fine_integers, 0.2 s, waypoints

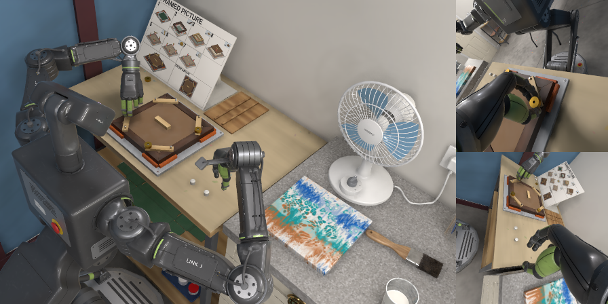R 332 -238 196, 0 0 -100, 49 87 0, 31, tips 15 24 124, 23 70 125, 6 70 125, -10 41 66, -21 39 59. L 410 295 64, 0 0 -100, 63 78 -1, 20, tips 15 -29 125, 24 -65 125, 6 -63 125, -9 -41 58, -22 -41 52. Base. Camera -358 -825 1191, 55 46 -70, 70 -71 8
33239,-23809,19611,8021,30352,-62,3077,1504,2385,12428,2330,6967,12515,611,6957,12549,-982,4058,6567,-2113,3946,5930,40953,29467,6352,-10534,-29593,84,2036,1531,-2893,12462,2391,-6549,12530,613,-6308,12487,-935,-4063,5774,-2189,-4078,5241,0,0,0

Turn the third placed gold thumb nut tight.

33204,-23757,19654,8105,30335,-35,3077,1425,2398,12429,2414,6990,12480,557,6982,12560,-992,3972,6494,-2159,3948,5779,40894,29577,6298,-5827,-30844,-49,2577,1530,-2669,12454,2375,-6828,12528,615,-6620,12490,-949,-4091,5684,-2164,-4075,5263,6,6,4
